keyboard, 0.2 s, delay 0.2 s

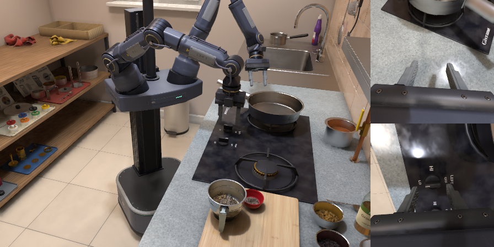R 178 594 1082, 0 100 0, 96 0 -29, 56. L 362 570 1407, 4 77 -64, -100 0 -6, 56. Base. Camera 652, 0 49 87, 100 -1 0

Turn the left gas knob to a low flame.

R> a9 r28 s16 z34 L> z34
